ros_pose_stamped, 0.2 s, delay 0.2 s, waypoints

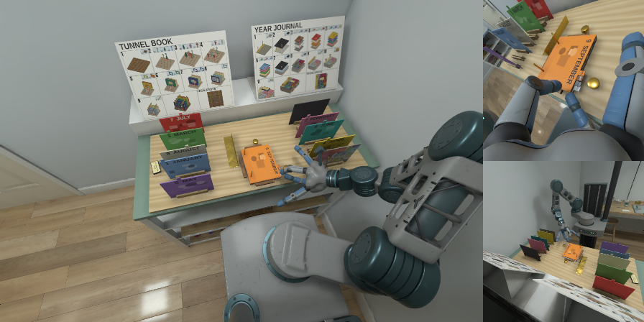R 328 -81 70, 50 66 -55, -17 -55 -82, 16, tips 0 -17 157, 120 0 141, 0 18 158, -119 0 143. Base. Head -10 58. Camera 7 151 738, 52 -9 -85, -17 -99 0
pose: {position: {x: 0.3280, y: -0.0809, z: 0.0697}, orientation: {x: -0.858, y: 0.198, z: -0.195, w: 0.432}}
gripper: {position: 0.0163}
thumb: {thumb_x: 0.0000, thumb_y: -0.0174, thumb_z: 0.1575}
index: {index_x: 0.1203, index_y: 0.0000, index_z: 0.1410}
middle: {middle_x: 0.0000, middle_y: 0.0179, middle_z: 0.1578}
ring: {ring_x: -0.1187, ring_y: 0.0000, ring_z: 0.1426}
base: {forward: 0.0000, left: 0.0000, turn_left: 0.000}
head: {pan: -0.173, tilt: 1.013}

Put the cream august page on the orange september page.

pose: {position: {x: 0.3528, y: -0.0548, z: 0.0897}, orientation: {x: -0.888, y: 0.034, z: -0.199, w: 0.414}}
gripper: {position: 0.0170}
thumb: {thumb_x: 0.0000, thumb_y: -0.0181, thumb_z: 0.1575}
index: {index_x: 0.1242, index_y: 0.0000, index_z: 0.1382}
middle: {middle_x: 0.0000, middle_y: 0.0183, middle_z: 0.1578}
ring: {ring_x: -0.1235, ring_y: 0.0000, ring_z: 0.1384}
base: {forward: 0.0002, left: 0.0000, turn_left: 0.000}
